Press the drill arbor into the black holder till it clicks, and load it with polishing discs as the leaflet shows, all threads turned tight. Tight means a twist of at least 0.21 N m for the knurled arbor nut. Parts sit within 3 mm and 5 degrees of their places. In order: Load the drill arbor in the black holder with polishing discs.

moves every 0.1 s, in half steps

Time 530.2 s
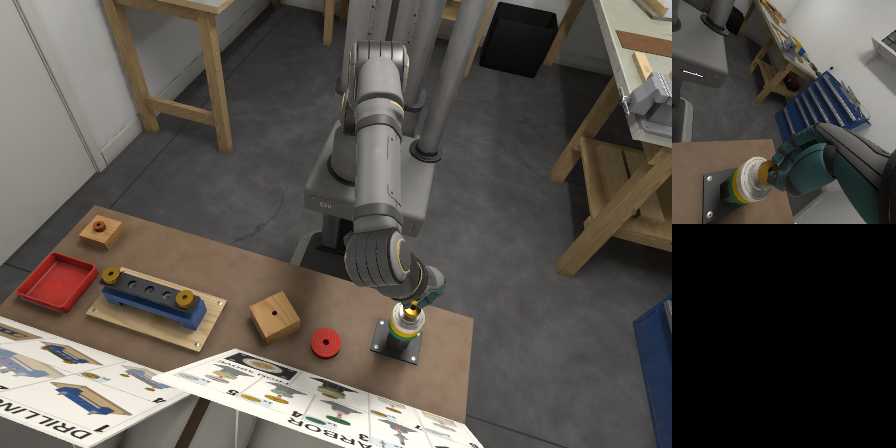C550 R544646333500600500589500546009t513529604i520551605m505550605e523584395

R500500500500364500500
R498508500500392500500
R500520500502434502500
R500524500502500502500
R500518502500562502500
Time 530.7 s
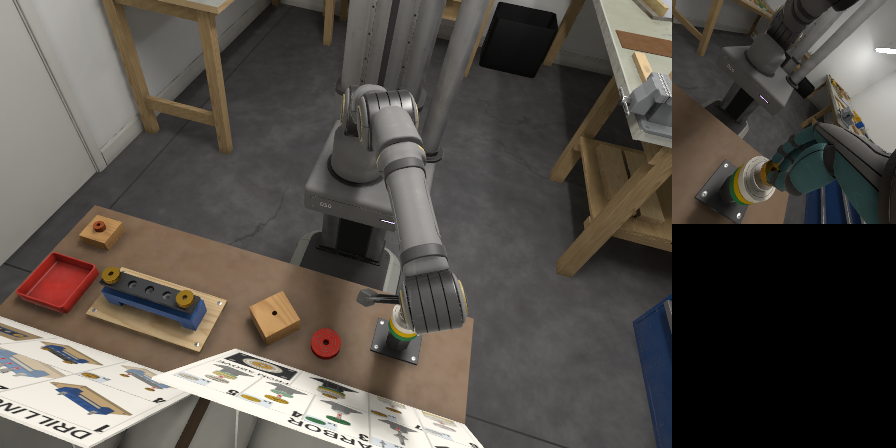C550 R544647333501600500542500591009t513528604i520550605m505550605e528596385

R498516500500608502500
R498516500502630500500
R498514498502638500500e483422576
R498514498502640500500i500501501
R498514500502640500500
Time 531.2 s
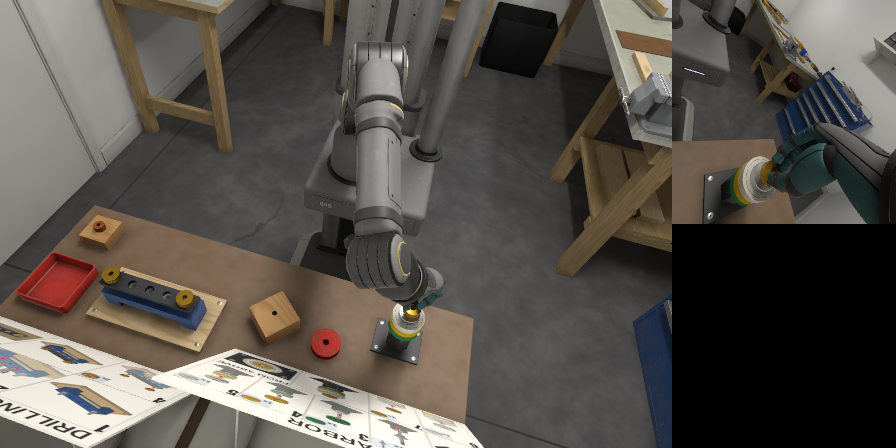C550 R544648333500600499596500529009t512528604i520550605m505550605e523582398

R496514500502640500500t501505499i500499500m500498500
R496516500502640500500t501511497i499497499m500496498
R494516499502640500500t502514495i499495498m500494497
R496516500502636500500t502512496i499495498m500496498
R496516500500626500500t502509497i499497499m500499500
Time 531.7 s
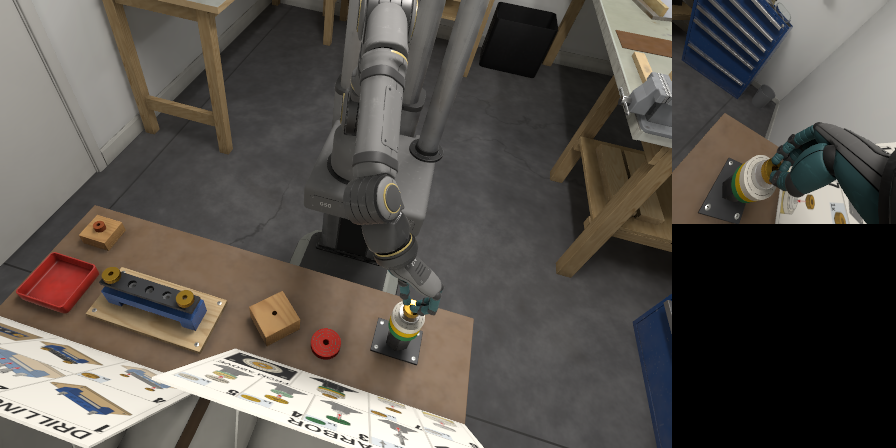C550 R544648333499600500577501436002t511531603i520547604m505545603e526570418

R500514500500616500500t503504499i500501500m500502501
R502514500500600500500t503503500i500502501
R502512498500588498500m500502501
R502512498498578498500
R502512498498576498500t503504499m500501501
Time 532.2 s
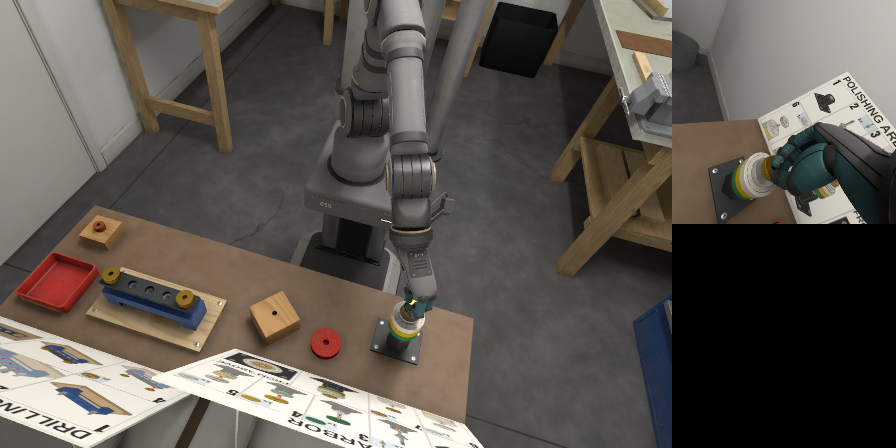C550 R544648334500600501516501401001t510532603i519544603m505546603e529567428

R502512498498578500500t503503499
R502512498500582500500t503501500i501504502m500502502
R500512496498590502500t503500500i501505502m500503502
R500512496498606500500t503499501
R498512496498622502500m500504502
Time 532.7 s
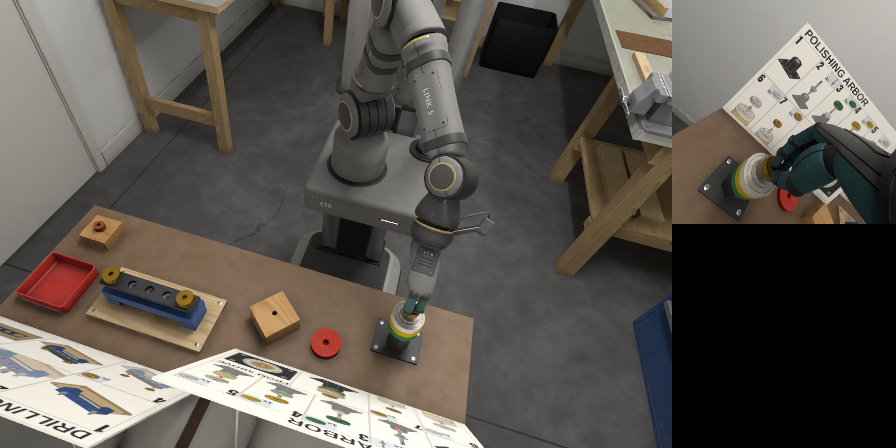C550 R545648334500600501458501409001t510531603i519544603m505545603e533568426

R499512494498634500500t503499501i501506503
R498512496500638502500t503499500
R498512496500640502500t503499500
R498512496500638502500
R498512496500638500500
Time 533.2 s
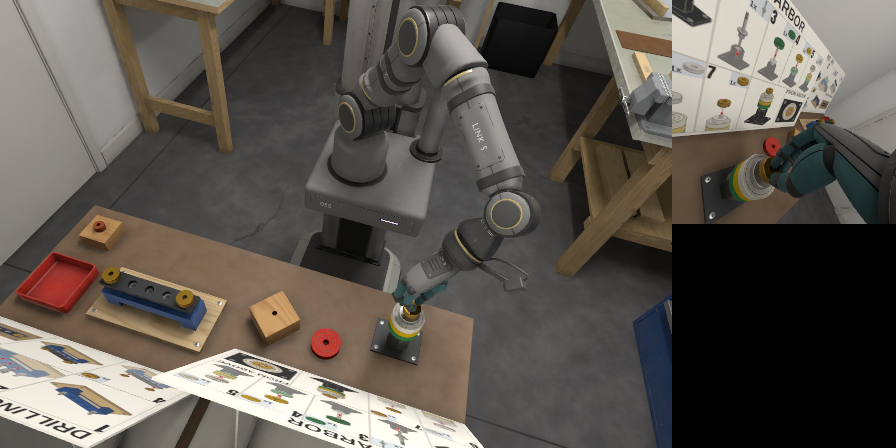C550 R545648333500600501401500483003t510529604i519544603m505546603e545576410

R497512496500638500500i501507502
R497512496500638500500
R494512497500628502500
R494512497500590502500t503502500i501505502
Rt503506499i501504502m500501501
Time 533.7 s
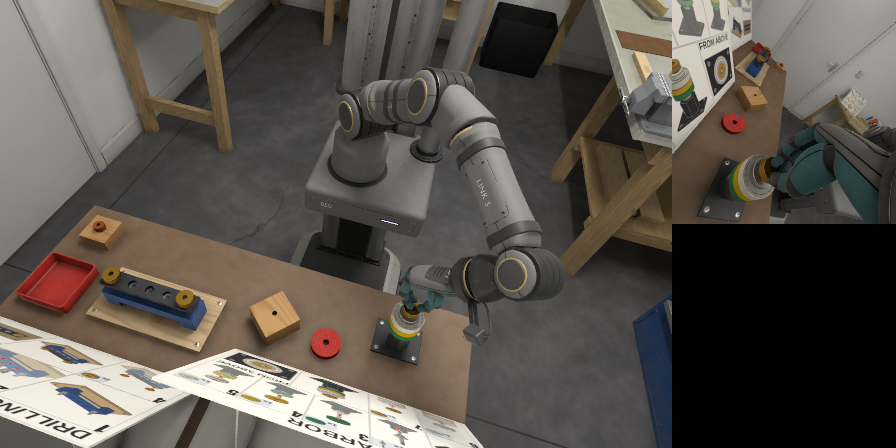C550 R545648333500600500426500568004t510529604i519545603m505546603e549592393

R494512499500518500500t503507498i500503501m500500501
hold
Rt503505499i501504502m500501501
Rt503504500m500502501
R494504499
R494492499t503503499
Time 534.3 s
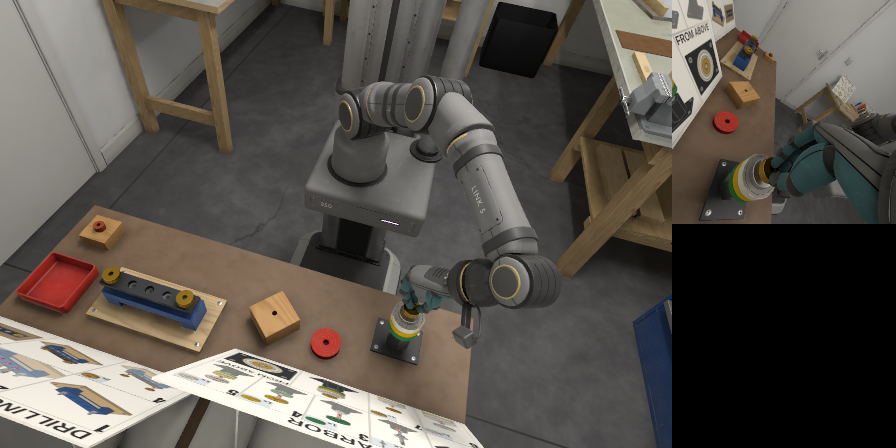C550 R545648333501600500432500573004t510529604i519544603m505546603e548593391

R494486499500474502500t503502499i501506501m501502501
R494486499500432502500t503502500m501502501
R498490502498392500500t501499501i500503501m500503501
R500496502498372500500t500498501m500502501
R498498502498364500500
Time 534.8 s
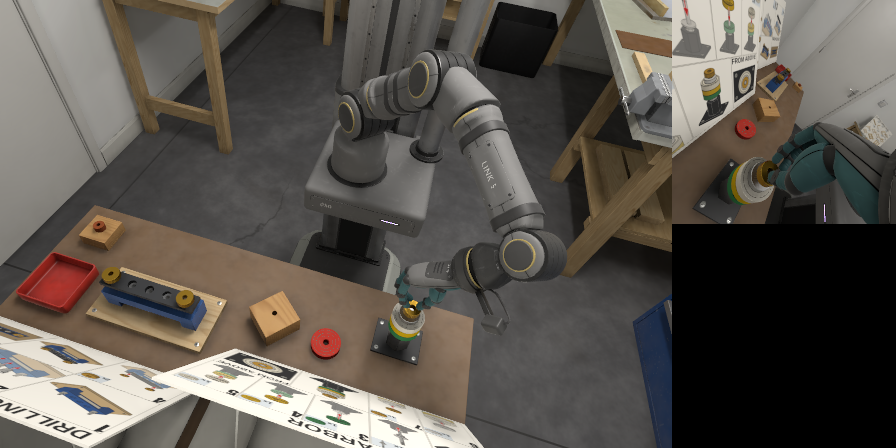C550 R545646333500600500405500533008t512529604i520550605m505550605e549584400

R498498502500362500500
R498498502500362500500
R500498502500362500500
R500500502498364500500
R500500502498364498500
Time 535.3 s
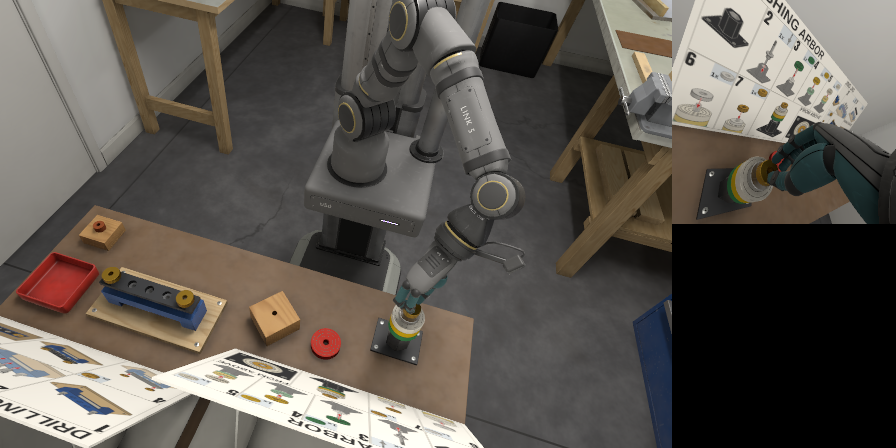C550 R545646333500600501421500438009t512529605i520550605m505550605e539570419

R498500502498374498500
R496498502500388498500
R496498502498400498500
R496498500498410498500
R494498499498416500500
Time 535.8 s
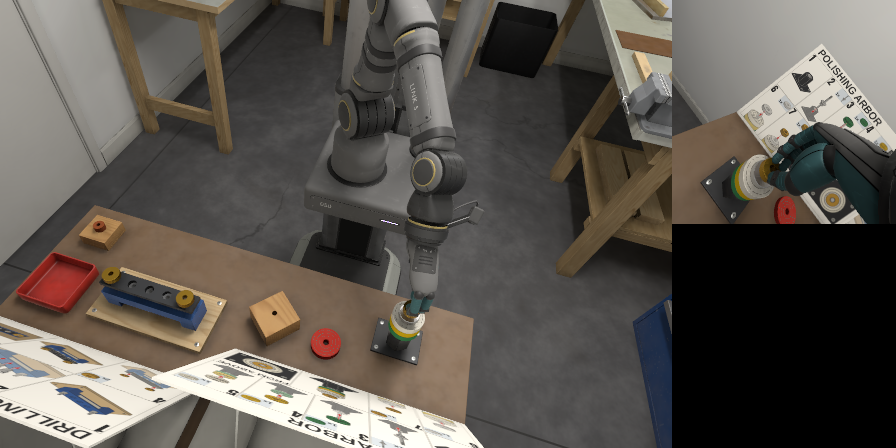C550 R545647334500600501491501400009t512529605i520550605m505550605e530567429

R494498497498420500500
R494498497500420500500
R497498496500410498500
R498498496498400498500
R500498496498386498500
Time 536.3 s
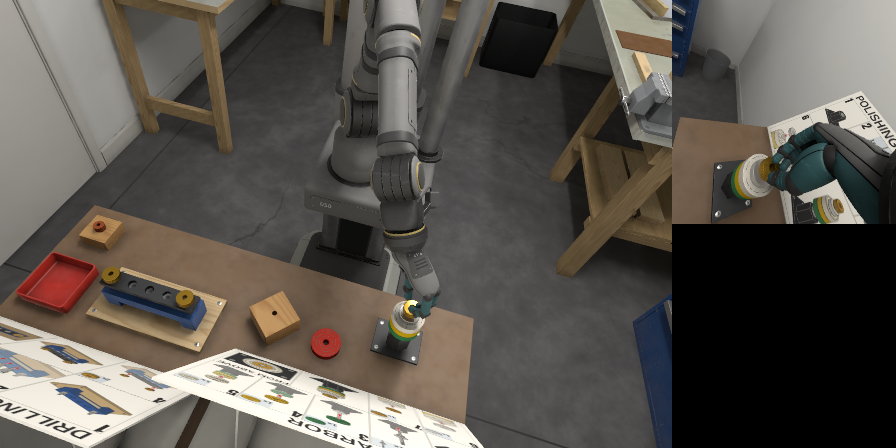C550 R544647334499600502550502413009t512529605i520550605m505550605e528567425

R500498496496376498500
R500498496498368498500
R498498498500364498500e491550394
R498500500500362498500
R496500500502362498500
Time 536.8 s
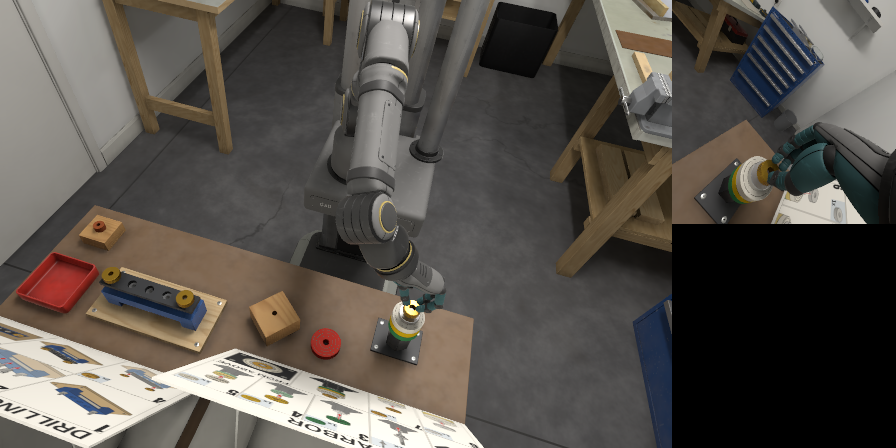C550 R544646333499600499599500488009t512529605i520550605m505550605e526575407

R498502500502362498500
R498502500502362500500
R498502500500364500500
R498500500500364500500
R500508500500392500500
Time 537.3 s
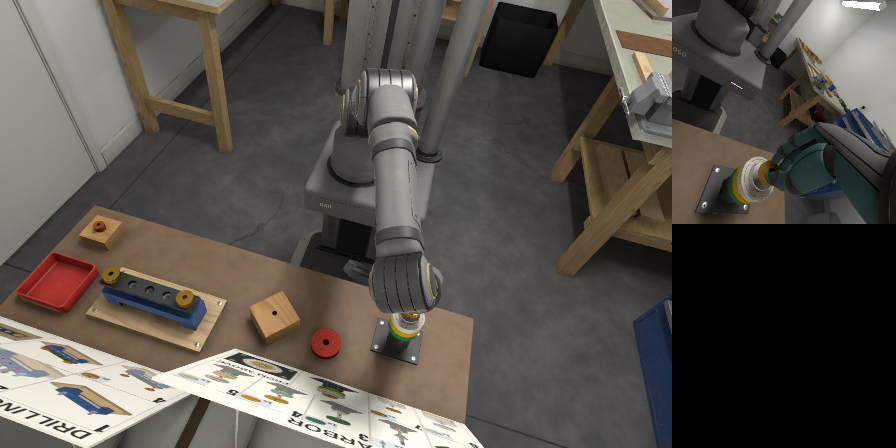C550 R544646333501600500564500577009t512529605i520550605m505550605e527592388

R500520500502434502500
R500524500500500502500
R498518502500562502500e487466523
R496516500500608500500e476438546
R496516500502632500500
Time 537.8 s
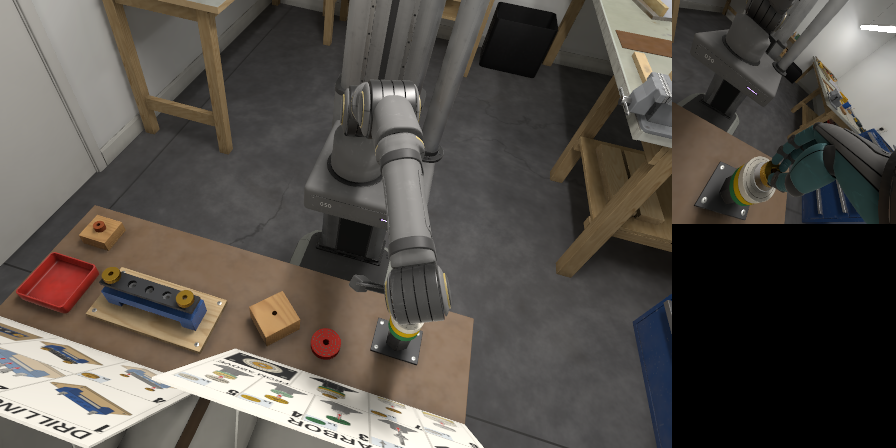C550 R544648333500600499564500577009t511527605i520549605m505550605e528592388

R496516498502640500500t502501500i501502501m500501501
R496516498502640500500
R496516498502640500500t503502500i501503501m500502501
R494516499502640500500
R494516499502642500500t503503499
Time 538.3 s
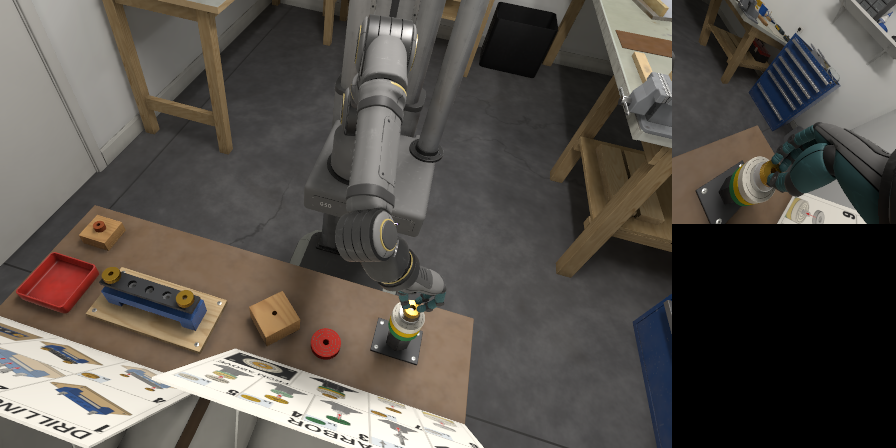C550 R545648333501600499600499490010t512527605i520549605m505550605e526576406

R494516501502640500500i500503501
R496516502502634500500i500503501m500502501
R494516501502626500500
R494516503504616502500
R496516502502602500500i500503501
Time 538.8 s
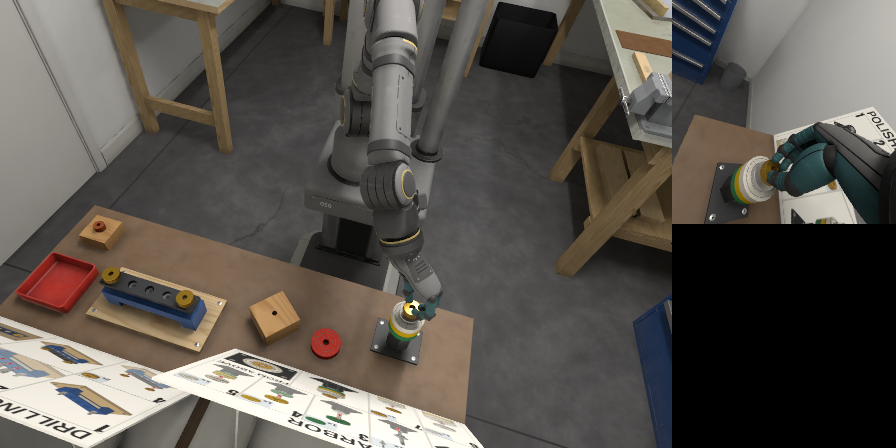C550 R545648333500600500551500414010t514529604i520551605m505551605e529568424

R496516502502588500500
R496518502500578500500t499499500i500502501
R496518502502576500500m500500501
R498518502502580500500i500501501
R496516502502584500500
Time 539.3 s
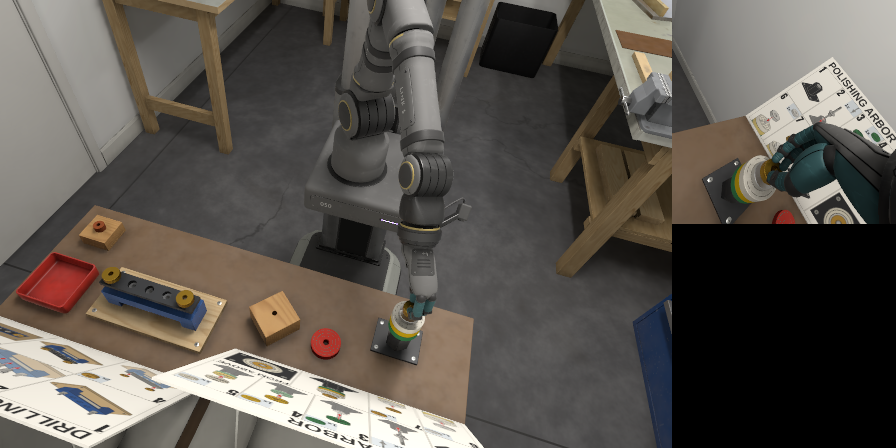C550 R545648333500600500495500400010t513528604i520551605m505551605e531567429

R496516502502590500500
R496516502502606500500i500501501
R496516500502622500500
R496516500500634500500i499501501e577534433
R496516502500638500500
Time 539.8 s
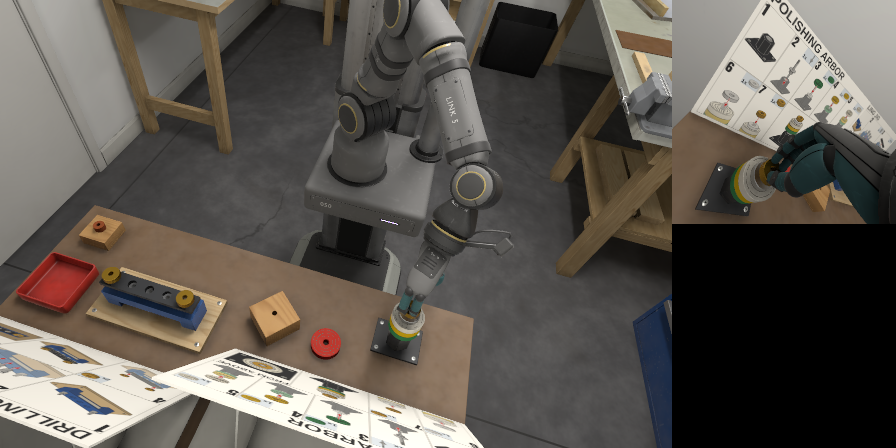C550 R545648333501600500428500431009t513528604i520549605m505550605e539570421

R498516502502638500500
R498516502502638500500
R500516502502638500500i500503501
R500516502502640500500t499500500i501504501
R500516502502640498500t499500501
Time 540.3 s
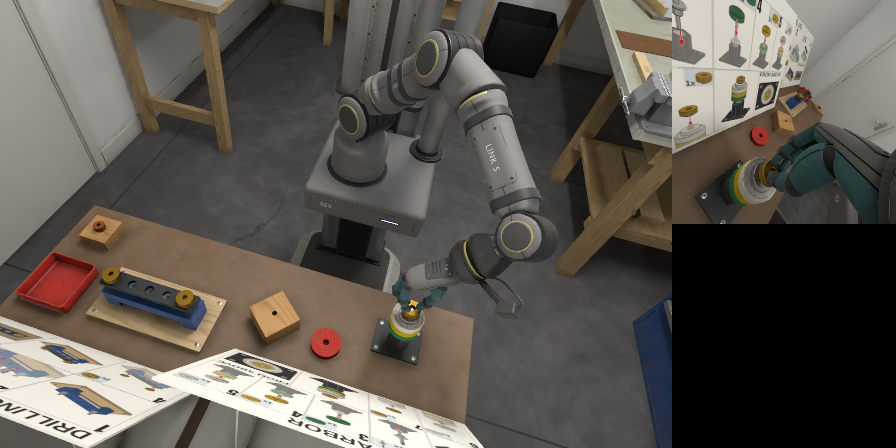C550 R544648333499600499403500522008t513528604i519549605m505550605e552583404

R500516500502628498500m500502501
R498516500502588498500i501505501
R498516500502546498500
hold
R498516502500506500500t499498500
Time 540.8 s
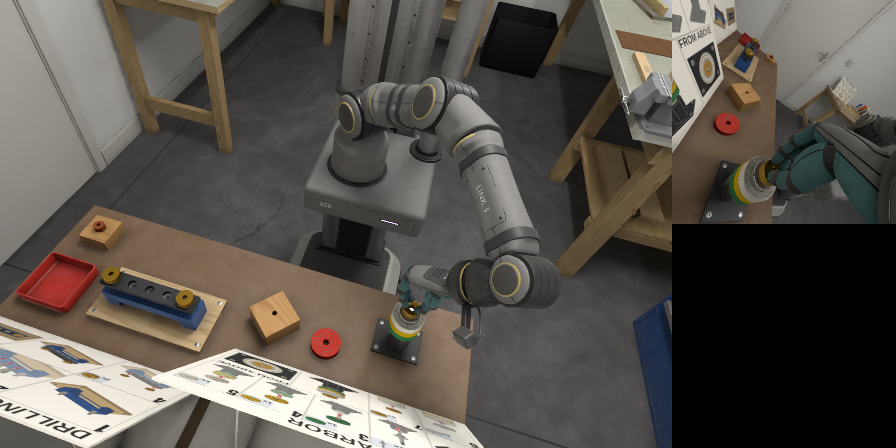C550 R545648333500600500431500572008t513529605i520550605m505551605e552594392

hold
hold
hold
R498500498500500500500
hold
Rt499498501m500502501
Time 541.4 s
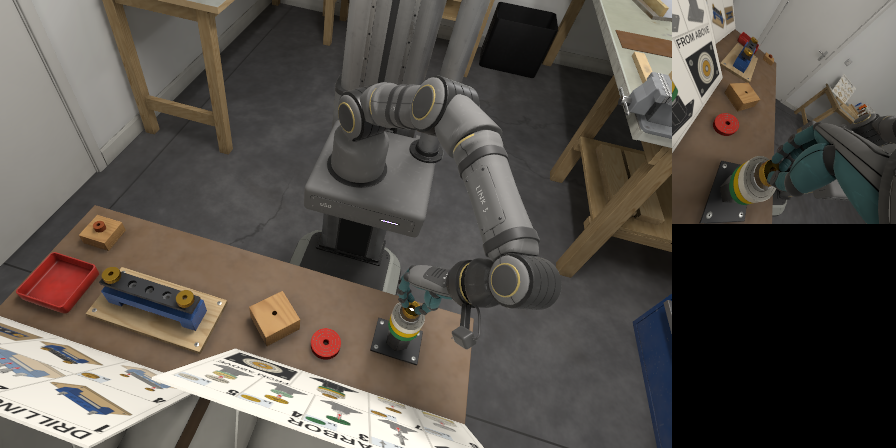C550 R545648332500600500431500573010t512528604i520551606m505551606e552594392

Rt500499501i500503501
Rt501501500i500499500
R498500502i500497499
R498496502
R498492504500484500500
R498492504500444500500
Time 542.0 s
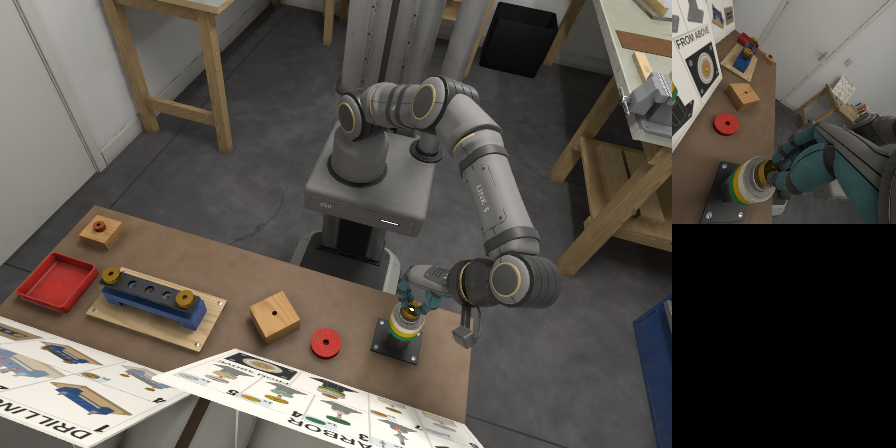C550 R544647333500600500431500572010t513528605i521551605m505552606e552593393

R498494504500402498500m500499500
R500498502500376500500m500499499
R500498502500366500500
R500498502498362500500
R498498502498362500500
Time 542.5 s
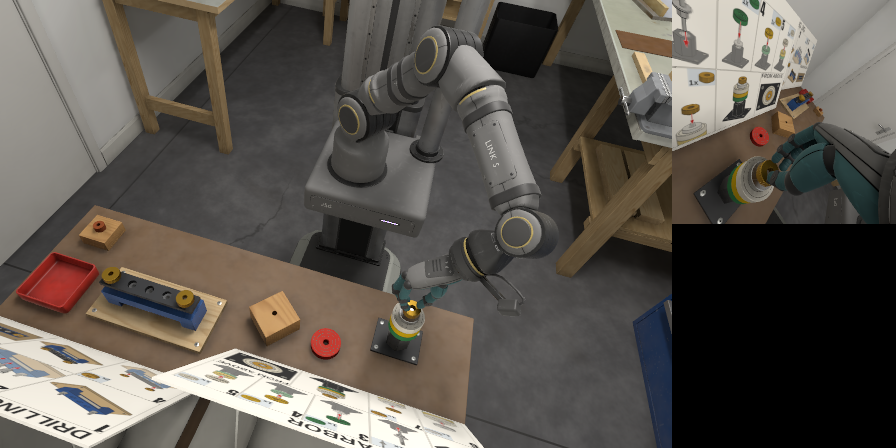C550 R544647333500600500400500499010t513529605i521551605m505551605e550579409

R498498502498362500500
R500500502500362500500
R498500502500364500500
R498500504498370500500
R498500502498384500500
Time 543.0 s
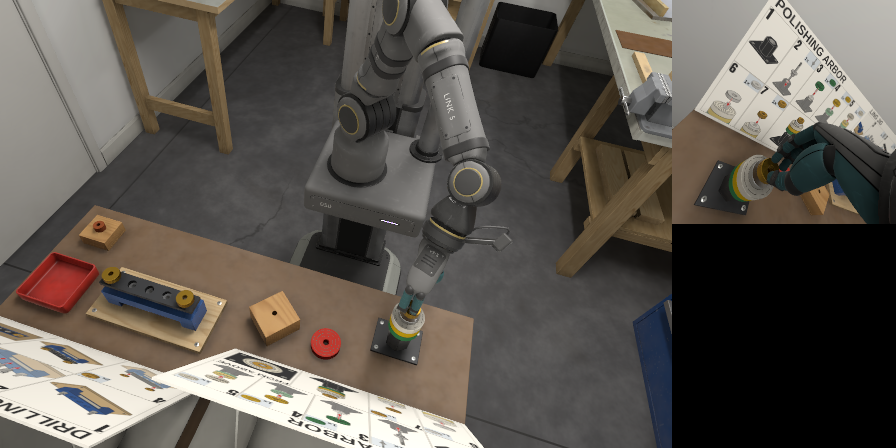C550 R545647333500600501446501416010t513529605i521551605m505551605e536568425

R498498502498398500500
R496498500500410500500
R496498500500418500500
R494498497498422500500
R494498497498422500500
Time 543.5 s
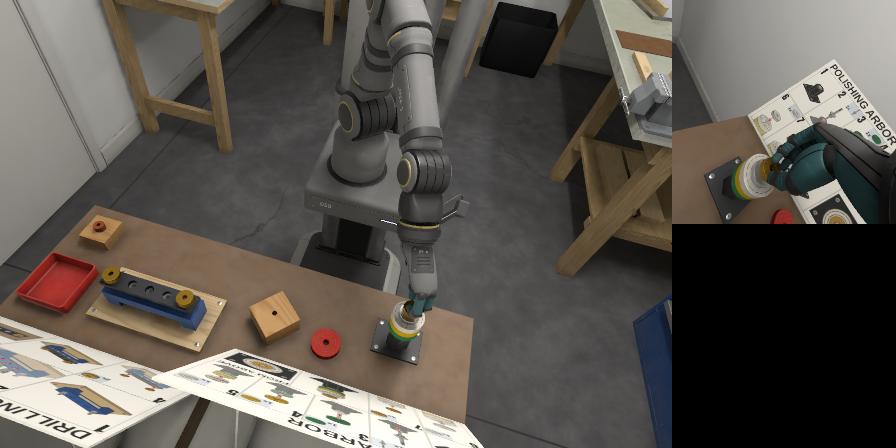C550 R544647334500600501509501400010t513529605i521551605m505551605e530567430

R496498498498416498500
R498498498498406498500
R500498496498394498500
R500498496498380498500
R498498496498372498500
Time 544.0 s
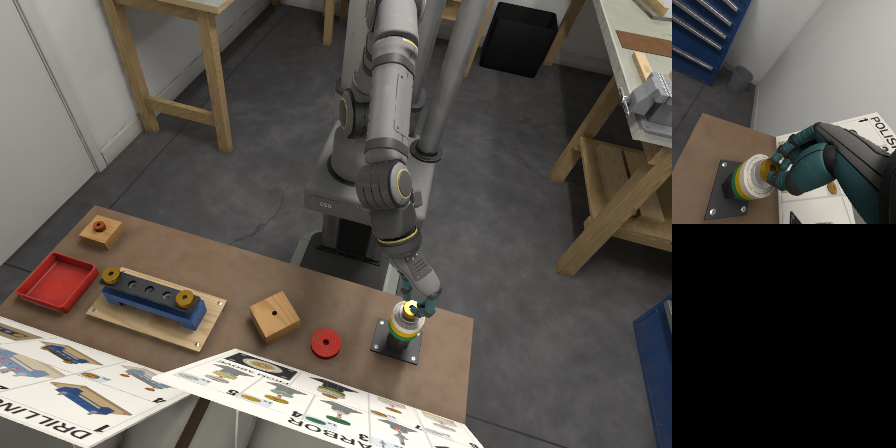C550 R544647334499600500570501428010t513529605i521551605m505551605e529569421

R498498498500366498500
R498500498500364498500
R498500500500362500500e501566393
R498502500500362500500
R498502500500362500500
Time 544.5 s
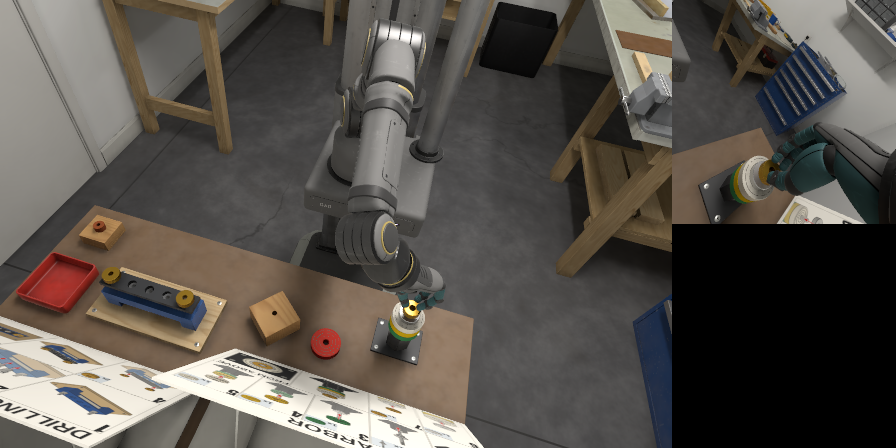C550 R544647333500600499598500518010t513529605i521551605m505551605e529580400

R500502500502362500500
R498500500502364500500
R500502500502374502500
R500514500500414500500
R500524500500464500500
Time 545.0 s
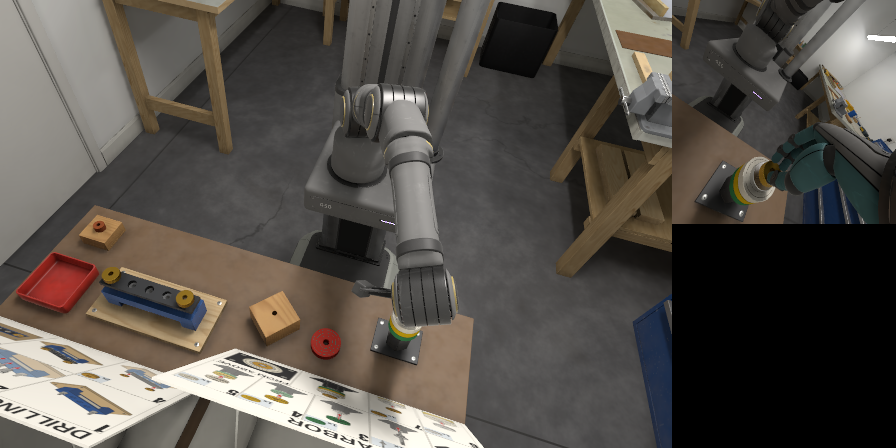C550 R544647333500600500545500589010t513529605i521551605m505551605e532595386

R498522502500534500500
R496518502500588502500e486452533
R496518500502622500500i499500500
R496518500502636500500
R496516498502640498500m500500501
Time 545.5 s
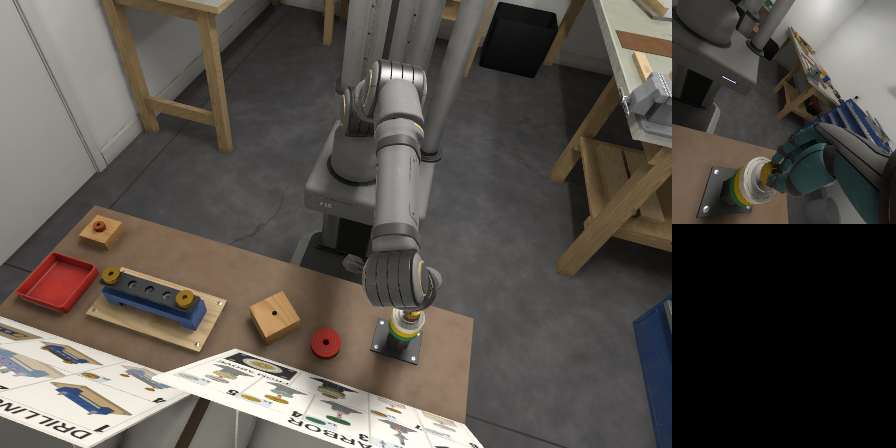C550 R544648333500600499583500556011t511526605i520550605m505550605e529587392

R496516498502642500500t502503499i500501501
R494516497502642500500
R494516499502640500500i500501501
R494516499502640500500t502504499
R492518501502638500500i500501501
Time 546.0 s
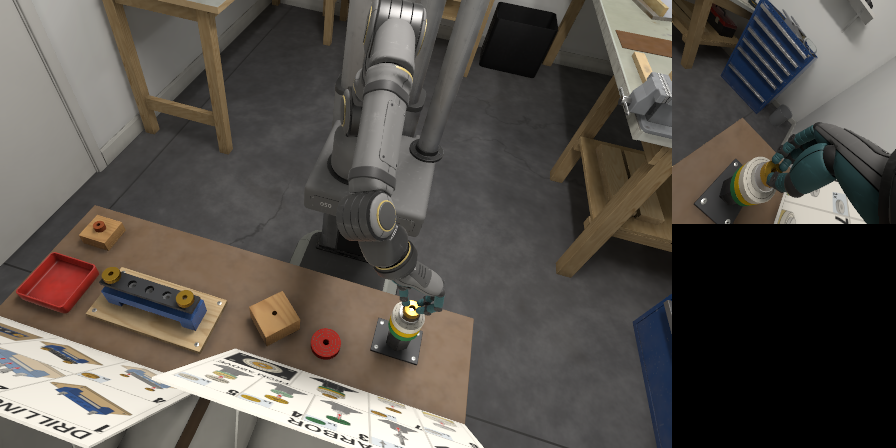C550 R545648333500600499592499461010t513527604i520550605m505550605e529572412

R492518501502632500500i500501501
R492518503502622500500
R492520503502608500500
R494520503502592500500t499500500
R494520503502580500500t499498500
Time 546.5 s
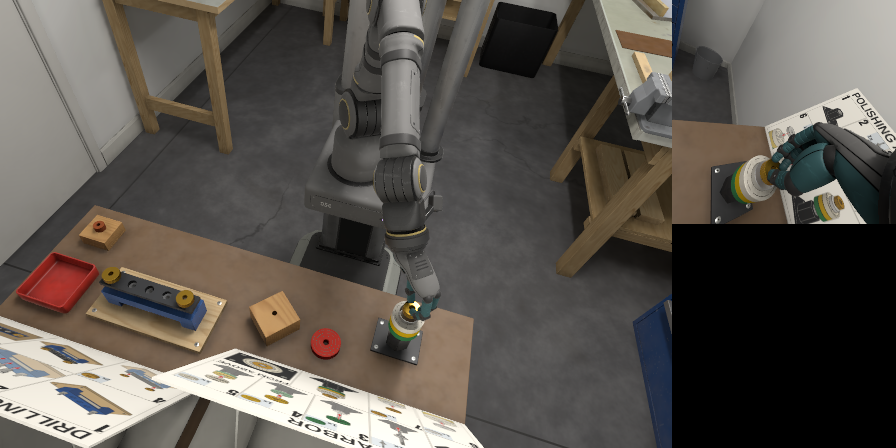C550 R545648333500600499533499406009t514530604i521552606m505551606e530567427

R496520503502574500500t499498501i499498500
R496520503502576500500
R498520502502580500500
R496520502502584500500i499497500
R496520502502594500500
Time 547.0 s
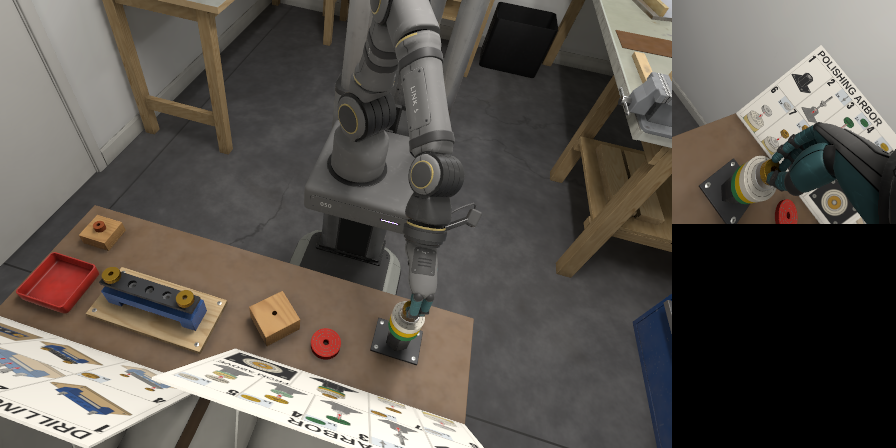C550 R545648333500600499479499402010t513528605i520552606m505550605e532567428

R494518501504610500500i499497499e567518462
R494518503504626498500
R496518503504634500500
R498518504502638500500
R498518504502640500500
